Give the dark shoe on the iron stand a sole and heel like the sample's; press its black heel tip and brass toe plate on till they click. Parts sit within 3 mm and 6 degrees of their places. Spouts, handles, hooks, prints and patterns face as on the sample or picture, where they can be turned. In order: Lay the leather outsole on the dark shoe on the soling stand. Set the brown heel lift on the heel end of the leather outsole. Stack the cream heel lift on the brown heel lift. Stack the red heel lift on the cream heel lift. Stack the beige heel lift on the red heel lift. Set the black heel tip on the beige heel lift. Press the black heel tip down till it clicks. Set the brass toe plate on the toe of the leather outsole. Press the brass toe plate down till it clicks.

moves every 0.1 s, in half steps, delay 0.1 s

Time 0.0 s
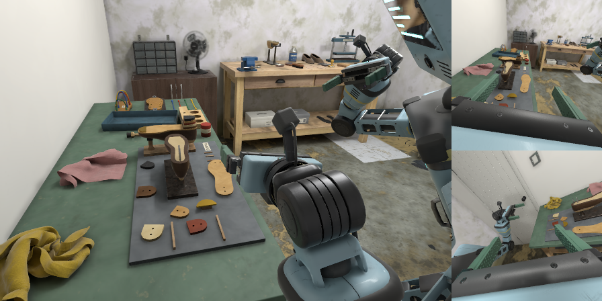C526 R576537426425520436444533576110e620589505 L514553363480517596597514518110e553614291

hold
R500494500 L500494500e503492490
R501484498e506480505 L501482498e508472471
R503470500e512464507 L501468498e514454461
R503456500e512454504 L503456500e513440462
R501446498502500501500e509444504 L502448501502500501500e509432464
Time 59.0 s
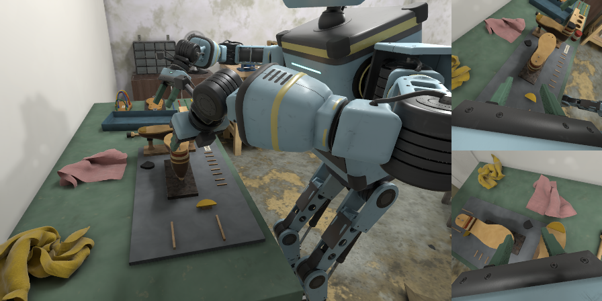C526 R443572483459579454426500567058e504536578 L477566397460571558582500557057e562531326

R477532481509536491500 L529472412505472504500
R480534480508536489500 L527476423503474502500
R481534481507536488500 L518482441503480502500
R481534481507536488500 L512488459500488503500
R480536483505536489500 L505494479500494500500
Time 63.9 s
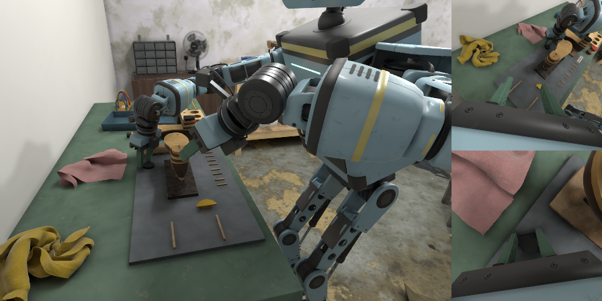C526 R428621467481598508540500592037e487554523 L485559375444567549566500576057e586530319

R502428501500510500500 L500500500
R503414500500516500500
R505402496501522498500
R511402491501526498500
R526410472500530500500
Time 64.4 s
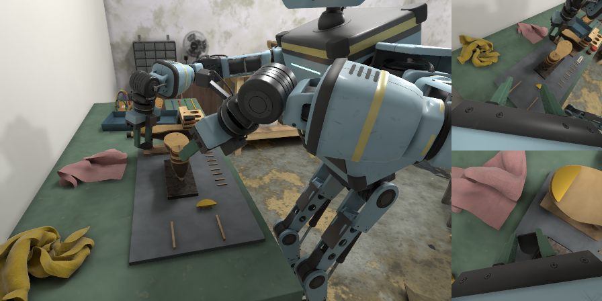C526 R429598467482598511553500585037e485545524 L485559375444567549566500576057e586530319

R543426452498534499500
R554442436501536498500
R560458428501536498500
R564472423501534498500e509478437
R565480421500534500500e512470437
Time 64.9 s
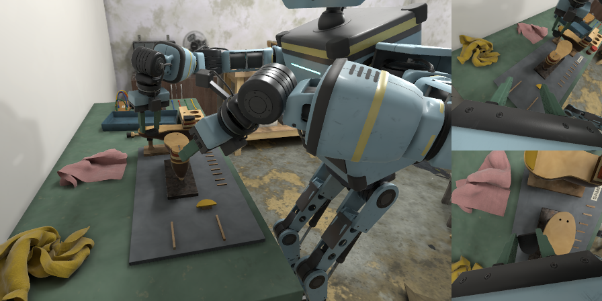C526 R442581451487598516577500563037e484537513 L485559375444567549566500576057e586530319

R566484420500534500500e516466435
R566486420498532499500e519476430
R563490424500530497500e524486431
R558490431501528498500e527480436
R545494446500522500500e522482449
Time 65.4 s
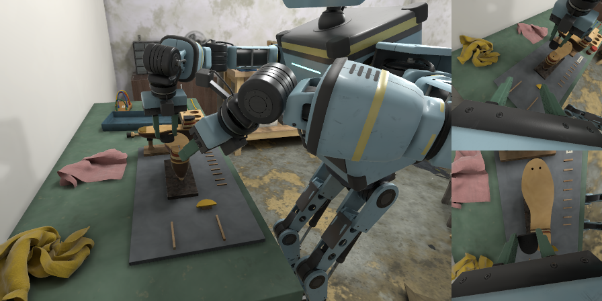C526 R460578430493598520593499537037e489530495 L485559375444567549566500576057e586530319

R532492459499516502500
R519496477498510499500
R511498488498506499500
R504500495
hold
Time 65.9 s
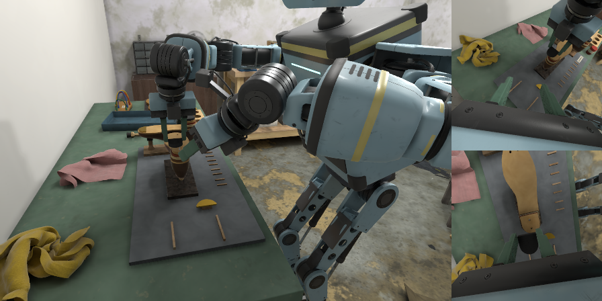C526 R466576422495598520597500526037e493527485 L485559375444567549566500576057e586530319

hold
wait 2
R500504517
R501510533502498501500
R500514540e480500545
R501514536e483492540
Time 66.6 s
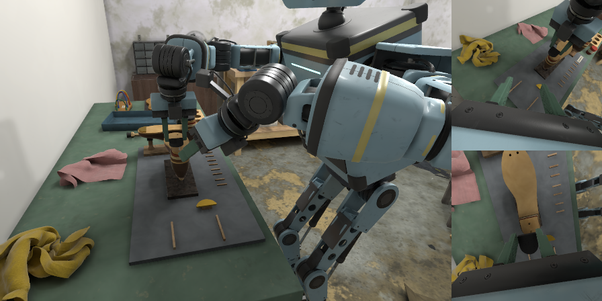C526 R467577425494598520596501526037e491528489 L485559375444567549566500576057e586530319

R501514523e490496527
R500516510e496504512
R500516503
R500512500
R500510500
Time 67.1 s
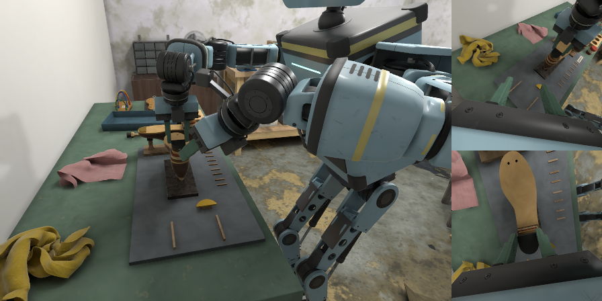C526 R467581431494598520596500527039e489528496 L485559375444567549566500576057e586530319

R500508500
hold
R500508500
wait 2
R501504498
R501500498
hold
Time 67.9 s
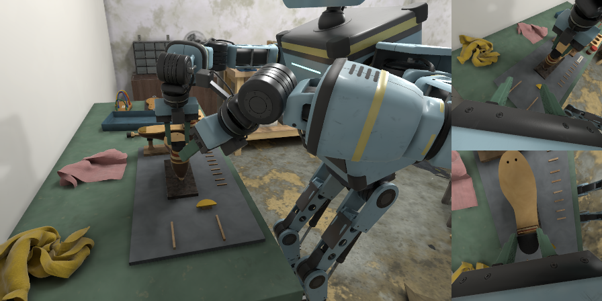C526 R467582431494598520596500527039e489528496 L485559375444567549566500576057e586530319

R503502500
R503504500
R501508498
hold
hold
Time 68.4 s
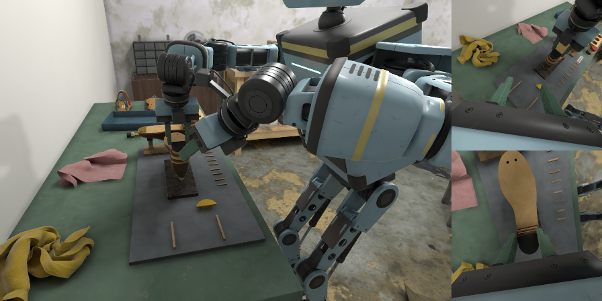C526 R467582431494598520596501527039e489528496 L485559375444567549566500576057e586530319

hold
R501506496
R502504494498498499500
hold
R505500496
hold
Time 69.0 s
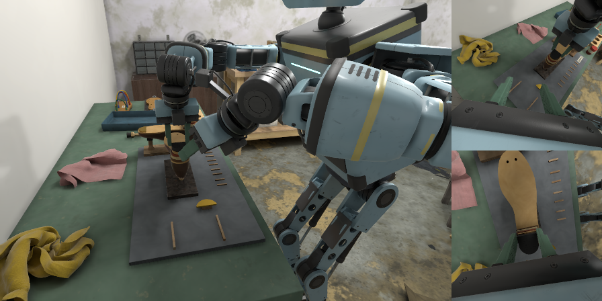C526 R467583431494598521596500527039e489529495 L485559375444567549566500576057e586530319

R503500500
R502500501
R500500500
R498500499
R497500498
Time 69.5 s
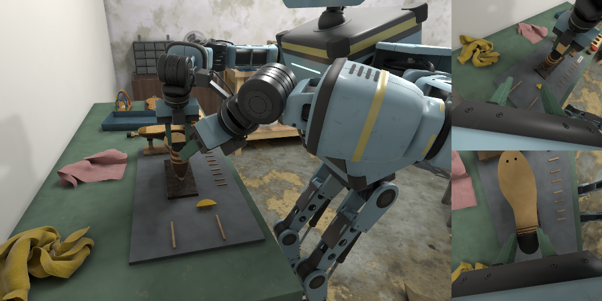C526 R467583431494598520596500527039e488529496 L485559375444567549566500576057e586530319

R498500496
R499500494
R501500496
R502502497
hold
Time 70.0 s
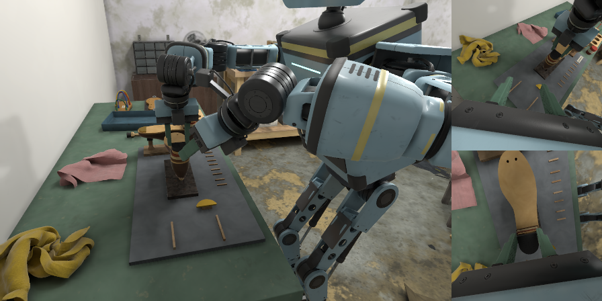C526 R467583431494598520596500528039e489529496 L485559375444567549566500576057e586530319

hold
R501502498500500500510
hold
hold
hold
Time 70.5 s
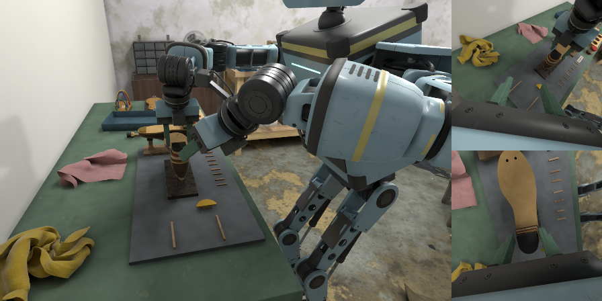C526 R467583431494598520596500528049e489529496 L485559375444567549566500576057e586530319

R500494500
R500482500
R500480500500500500464
R499490502
hold
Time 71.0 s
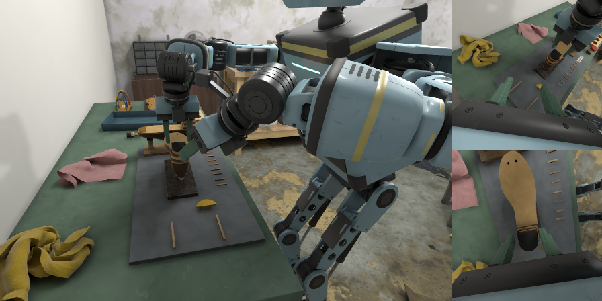C526 R467581431494598520596500528045e489527496 L485559375444567549566500576057e586530319

hold
hold
hold
R501502496
R504508488
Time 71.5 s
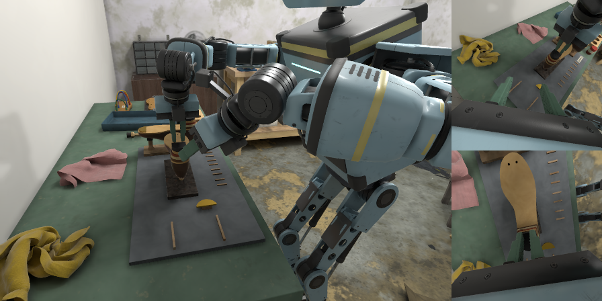C526 R467580431494598520596500527013e489527496 L485559375444567549566500576057e586530319

R504514488
R502518494
R501520498
R500530500
R500538500
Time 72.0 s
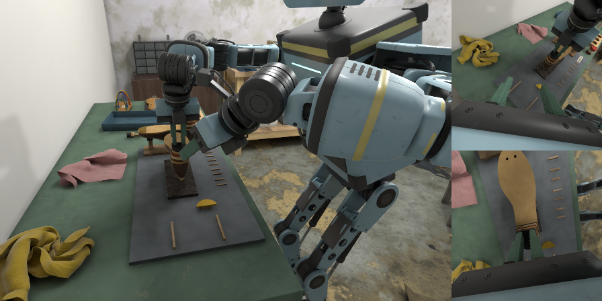C526 R468582429493598520596501527013e490528494 L485559375444567549566500576057e586530319

R500546500
R501548498
hold
hold
hold
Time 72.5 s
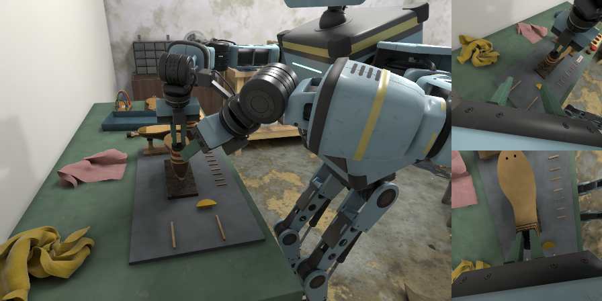C526 R468582429493598520596501527013e490528494 L485559375444567548566500576057e586530319

hold
R501530498
R500512500
R498500506
R497490510500500500539
R496490512
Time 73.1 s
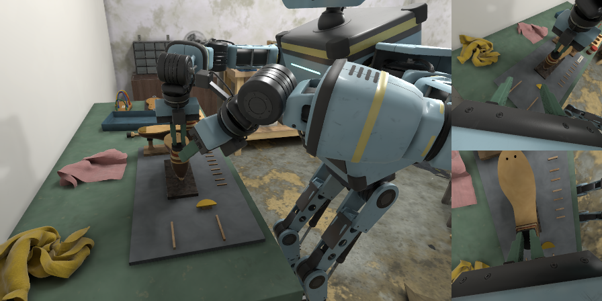C526 R467582430494598520596500527013e489528494 L485559375444567549565500576057e586530319

hold
hold
hold
hold
hold
hold
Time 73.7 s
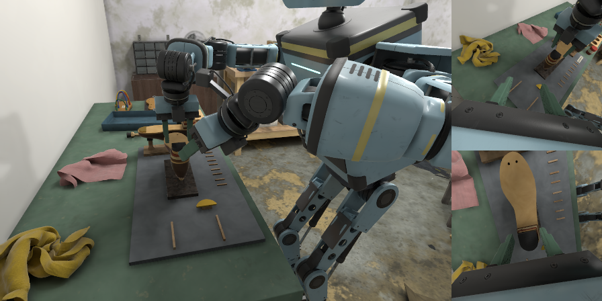C526 R467581431494598520596500527052e489527496 L485559375444567549566500576057e586530319

R501506498
R501512498498502499500
R500516500
R500514500500502500500
R501510498
hold
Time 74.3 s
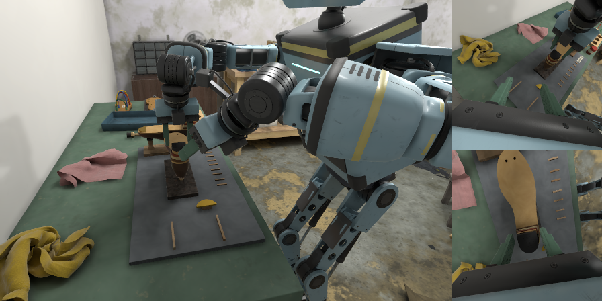C526 R467583431494598520597500526052e489529496 L485559375444567549566500576057e586530319

hold
R499500502500500500478
hold
hold
hold
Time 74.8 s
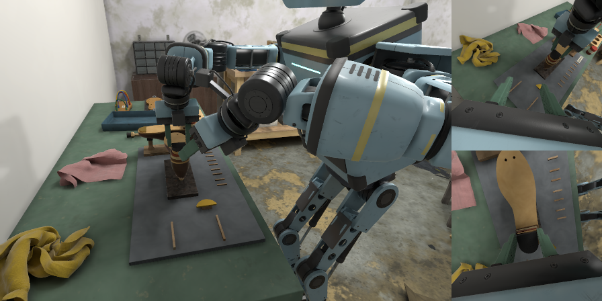C526 R467584431494598520597500526040e489529496 L485559375444567549566500576057e586530319

hold
hold
R500498500
R500494500
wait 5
R500494500500500500515
hold
hold
